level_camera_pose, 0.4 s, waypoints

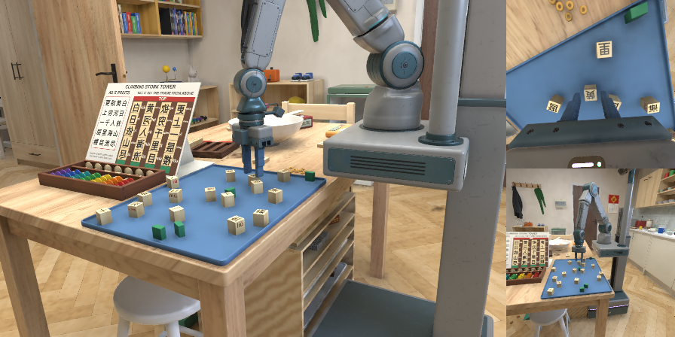R -13 287 959, -1 100 0, 63 0 -77, 38. Base. Camera 334, -1 28 96, 100 5 0
R497572490499600500563500423038 B500500500

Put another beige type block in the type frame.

R497576490499600500563500423038
